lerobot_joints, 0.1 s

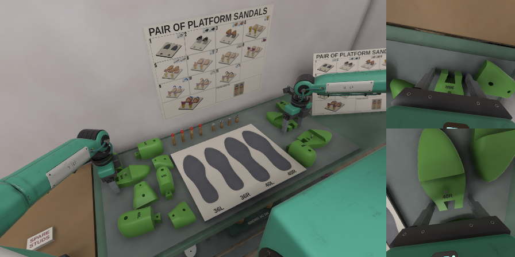R joints 89 67 -102 103 -94 78 -144, 548 -412 27, 0 0 -100, 1 -100 0, 85. L joints 94 54 -110 89 -87 74 -57, 629 382 27, 0 1 -100, 100 -1 0, 77. Torso joints 587. Base. Camera 84 257 614, 73 -28 -62, -42 -90 -8
{"right_j1.pos": 88.6, "right_j2.pos": 67.2, "right_j3.pos": -101.7, "right_j4.pos": 103.4, "right_j5.pos": -93.8, "right_j6.pos": 77.5, "right_j7.pos": -143.7, "right_grip.pos": 77, "left_j1.pos": 94.4, "left_j2.pos": 54.1, "left_j3.pos": -109.7, "left_j4.pos": 88.9, "left_j5.pos": -87.4, "left_j6.pos": 74.0, "left_j7.pos": -56.7, "left_grip.pos": 70, "t1.pos": 587.3, "forward.pos": 0.0, "left.pos": 0.0, "turn_left.pos": 0.0}

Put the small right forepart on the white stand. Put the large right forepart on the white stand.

{"right_j1.pos": 88.6, "right_j2.pos": 67.2, "right_j3.pos": -101.7, "right_j4.pos": 103.4, "right_j5.pos": -93.8, "right_j6.pos": 77.6, "right_j7.pos": -143.7, "right_grip.pos": 42, "left_j1.pos": 94.3, "left_j2.pos": 54.3, "left_j3.pos": -109.7, "left_j4.pos": 89.0, "left_j5.pos": -87.3, "left_j6.pos": 73.9, "left_j7.pos": -56.8, "left_grip.pos": 39, "t1.pos": 587.3, "forward.pos": 0.0, "left.pos": 0.1, "turn_left.pos": 0.0}
